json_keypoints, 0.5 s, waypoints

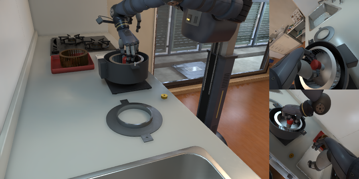R 417 -125 206, 0 0 -100, 98 21 0, 46, tips 15 16 124, 24 77 125, 7 77 125, -10 40 66, -22 39 60. L 519 99 124, 0 0 -100, 22 -98 0, 34, tips 15 -22 124, 24 -71 126, 6 -71 125, -10 -40 66, -21 -39 59. Base. Camera 785 979 454, -29 -83 -47, -95 32 2
{"right": {"points": [416.2, -124.9, 325.9, 384.2, -132.2, 205.8, 448.9, -117.9, 206.0], "thumb": [14.7, 16.1, 124.1], "index": [23.6, 77.5, 125.4], "middle": [6.5, 77.2, 124.9], "ring": [-9.7, 40.2, 65.6], "little": [-21.5, 38.9, 59.7]}, "left": {"points": [519.5, 98.5, 244.5, 525.2, 72.1, 124.4, 513.2, 125.1, 124.5], "thumb": [15.2, -21.7, 124.2], "index": [23.5, -71.0, 125.6], "middle": [6.5, -71.1, 125.5], "ring": [-9.6, -40.2, 66.0], "little": [-21.3, -39.3, 59.1]}, "base": [0.0, 0.0, 0.000]}

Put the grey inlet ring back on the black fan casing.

{"right": {"points": [416.2, -124.8, 325.8, 384.2, -132.2, 205.8, 449.0, -117.9, 205.9], "thumb": [14.6, 16.2, 124.1], "middle": [6.5, 77.3, 124.9], "ring": [-9.8, 40.2, 65.7], "little": [-20.8, 38.8, 59.0]}, "left": {"points": [519.9, 98.4, 244.9, 513.6, 81.6, 124.9, 525.5, 115.5, 124.9], "thumb": [16.6, -38.0, 121.0], "index": [22.5, -62.0, 124.1], "middle": [6.4, -63.0, 123.0], "ring": [-9.6, -40.2, 63.0], "little": [-20.4, -39.3, 55.7]}, "base": [-0.1, 0.0, 0.000]}
